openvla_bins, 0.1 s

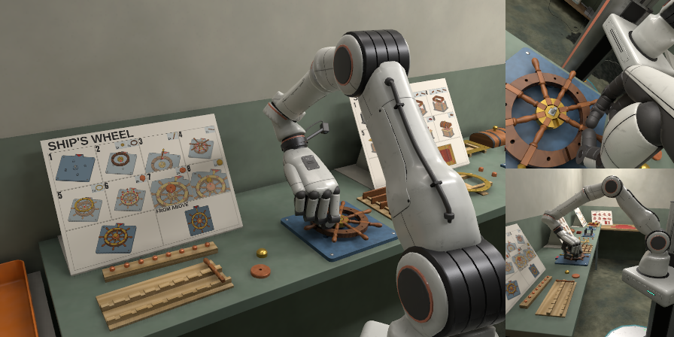R 157 140 1146, 1 92 38, 45 34 -83, 0, tips 25 54 154, 27 78 157, 9 64 89, -14 61 79, -31 60 72. Base. Camera 603, -1 -92 -38

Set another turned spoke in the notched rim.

128 128 128 128 128 128 0 128 127 128 128 128 128 128 128 128 128 128 128 128 128 128 128 128 128
